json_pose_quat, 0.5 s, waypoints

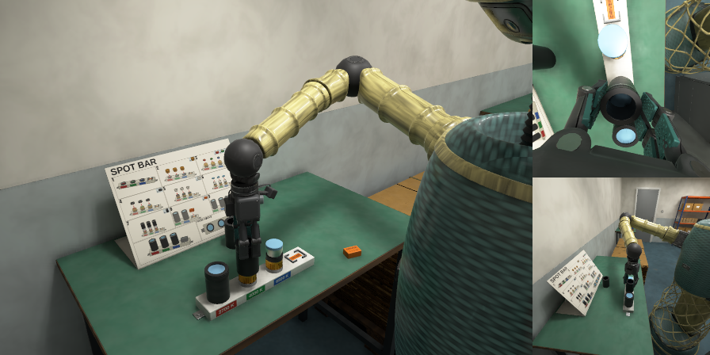R 574 -50 945, 0 -2 -100, -71 70 -1, 56. Base. Camera 111 634 1496, 47 -78 -41, -86 -51 0
{"arm": {"position": [0.574, -0.050, 0.945], "rotation": [0.003, 0.386, -0.922, 0.008], "gripper": 0.056}, "base": [0.000, 0.000, 0.000]}

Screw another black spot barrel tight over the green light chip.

{"arm": {"position": [0.574, -0.050, 0.913], "rotation": [0.002, 0.382, -0.924, 0.008], "gripper": 0.050}}
